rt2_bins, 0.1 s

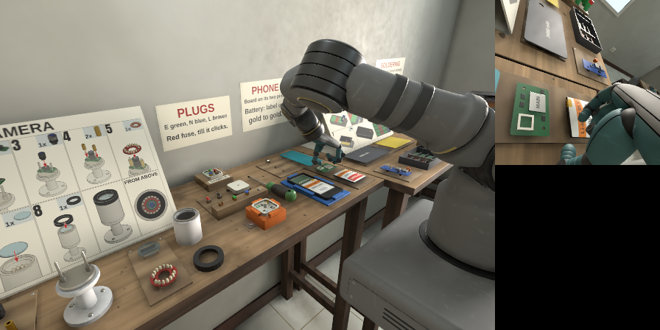R 445 -143 43, 3 -3 -100, -61 -79 1, 20, tips 13 16 90, 14 61 91, 5 37 62. Base. Camera 16 469 357, 75 -54 -39, -60 -80 -5

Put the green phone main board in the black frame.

0 129 125 128 129 129 142 188 128 129 128 128 128 128 128 128 128 128 128 128
